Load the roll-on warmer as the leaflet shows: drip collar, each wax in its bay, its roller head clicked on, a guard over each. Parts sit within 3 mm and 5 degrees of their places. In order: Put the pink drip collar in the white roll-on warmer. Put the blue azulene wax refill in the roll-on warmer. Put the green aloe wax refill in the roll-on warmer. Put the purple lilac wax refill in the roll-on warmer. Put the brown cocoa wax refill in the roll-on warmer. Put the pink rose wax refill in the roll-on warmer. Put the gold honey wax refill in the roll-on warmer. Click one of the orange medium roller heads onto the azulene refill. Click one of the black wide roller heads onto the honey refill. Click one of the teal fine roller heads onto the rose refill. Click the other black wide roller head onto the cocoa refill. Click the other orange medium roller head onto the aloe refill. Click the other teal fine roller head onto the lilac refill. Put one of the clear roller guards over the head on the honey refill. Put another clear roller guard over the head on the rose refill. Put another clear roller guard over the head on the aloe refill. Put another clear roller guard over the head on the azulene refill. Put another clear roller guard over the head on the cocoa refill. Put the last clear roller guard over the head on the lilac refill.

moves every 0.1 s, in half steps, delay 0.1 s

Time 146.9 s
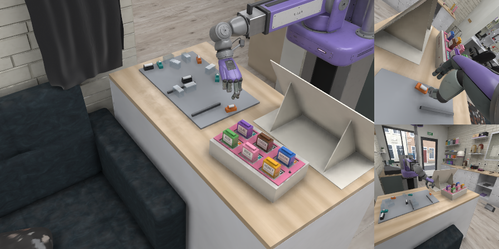C541 R549724559500600500535500406032t515524622i524571623m506571623r491531578l481532570e557673596

R500526502500500500500
hold
hold
hold
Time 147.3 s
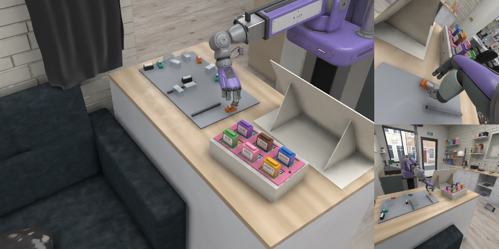C541 R548729559500600500535500407032t515524622i524571623m506571623r491531578l481532570e556676596

hold
hold
R500500500
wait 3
R500516502
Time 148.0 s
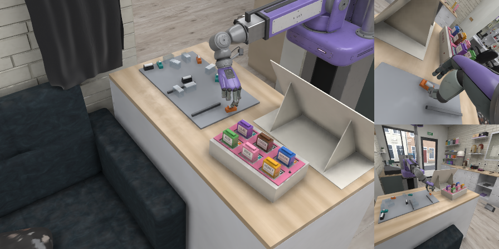C541 R548730559500600500535500406032t515524622i524571623m506571623r491531578l481532570e556676596

R502534504500502500500
R500544504
R500540502
R500524502
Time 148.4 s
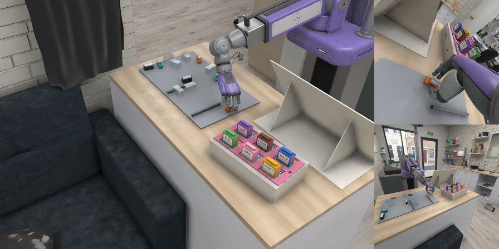C541 R548738559500600500535500406032t515524622i524571623m506571623r491531578l481532570e556683596

hold
hold
Rt500501500i500496500m500498500
Rt500505500i500492500m500495500
Ri500492499
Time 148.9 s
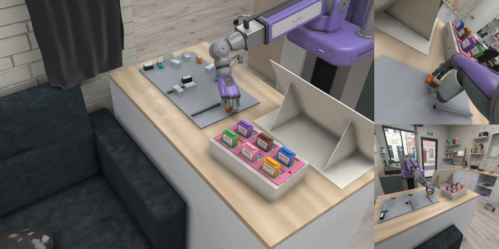C541 R549739559500600500535500406029t515525622i524569623m506570623r491531578l481532570e557684596

Rt500504500i500493499m500495500
Rt500504500i500495499m500495500
Rt500504500m500495500
Rt500499500i500503501m500495500
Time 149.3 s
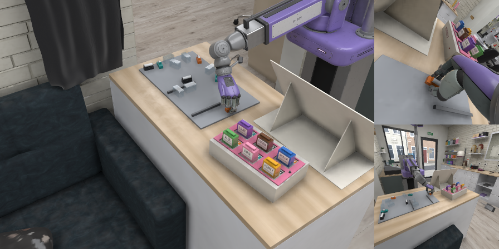C541 R549739559500600500535500406018t515529622i524561622m506564623r491531578l481532570e557684596

Rt500501500m500499500
Rt501507498i499499500m500498499r500500499l501500500
Rt501513496i499495499m500496498r500499496l501500497
Rt501515495i499493498m500493497l502499496
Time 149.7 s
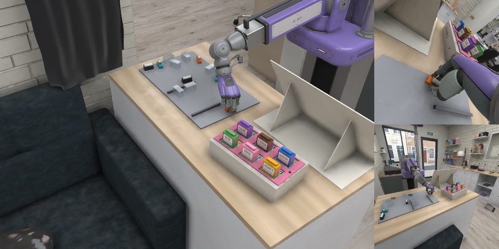C541 R549738559500600500535500406016t516531622i524563623m506562623r491531578l482532570e557684596

Rt500512496r500499496
Rt500513496i499493499m499492497r500499496l502500496
Rr500499496l502500496
Rt501513496r500499496l501499496
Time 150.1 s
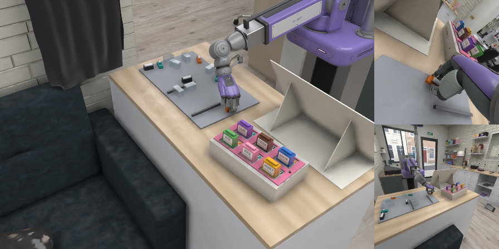C541 R549739559500600500535500406014t515532622i524562623m506562623r492530573l483531564e557684596

Rm500492497r500499496l501499496
R500488502
R500470502i499495499m500493497r500499496l500500497
R500442502
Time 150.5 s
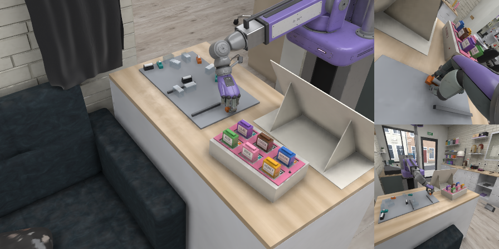C541 R549737559500600500535500406014t515532622i523561623m506561623r492529569l484530560e557682597

R500414500r500500496
R504396496500502500500r500500496l500501499
R507388485500506500500
R516394465500514500500
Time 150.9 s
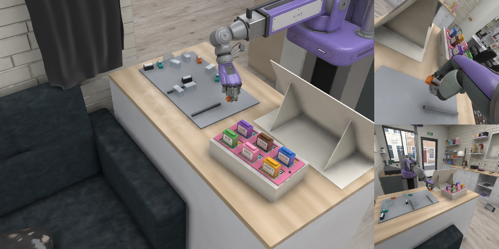C541 R549720558500600500534500406014t515532622i523561623m506561623r492528566l483531557e558666596

R526410438500526500500
R536434417500534500500
R540456407500538500500
R541470405498540500500
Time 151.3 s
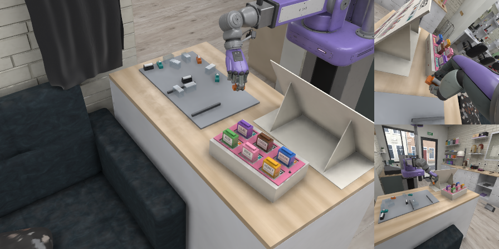C541 R554703545500600501516501401014t515532622i523561623m506561623r492528565l483531557e568654585

R541474403498542500500
R541478403498542500500
R541478401498540500500
R541478403498540500500
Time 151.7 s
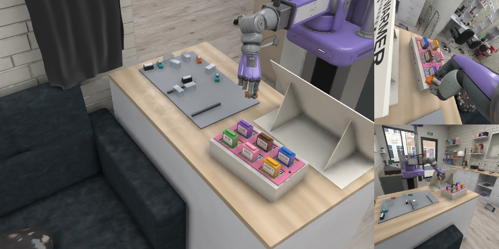C541 R562699527500600501490501401014t515532622i523561623m506561623r492528565l483531557e578651573

R541476403498540500500
R541476403498542500500
R541476403498542500500
R541478403498540500500
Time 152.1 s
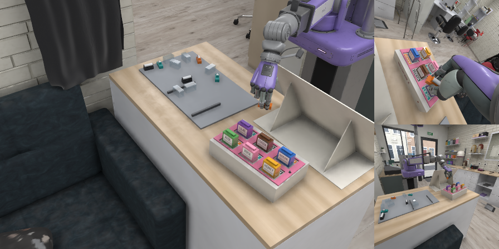C541 R570694507500600501462501407014t515532622i523561623m506561623r492528565l483531557e590647555

R541478403498540502500
R539490405498540502500
R540510407498540500500
R533540424498534500500
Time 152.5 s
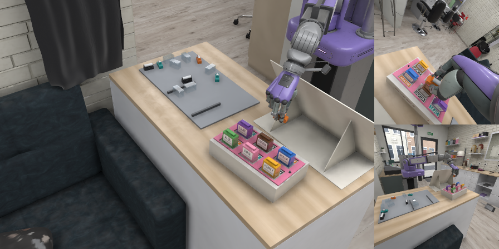C541 R579691484500600501435500424014t515532622i523561623m506561623r492528565l483531557e605645528

R524572448500522500500
R512582475500512500500
R503566492
R502540500
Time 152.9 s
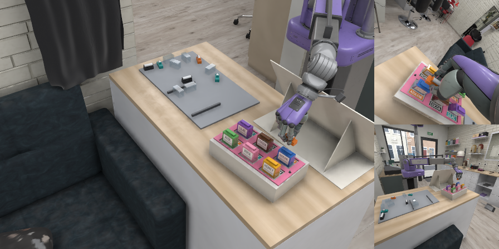C541 R583705474500600501424500435014t515532622i523561623m506561623r492528565l483531557e609657519

hold
R500502504
hold
hold
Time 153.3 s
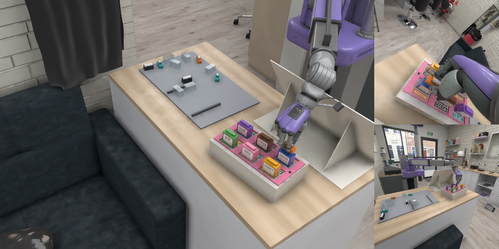C541 R584709474500600500424500435014t515532622i523561623m506561623r492528565l483531557e609659519

hold
R498500502498502498500
R498504502
R498508504500502500500
R500508504
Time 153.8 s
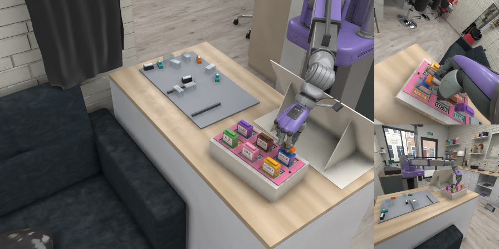C541 R583710474501600500424500435014t515532622i523561623m506561623r492528565l483531557e609660519

R500506502
R500504502
hold
Rt500514495r500501498
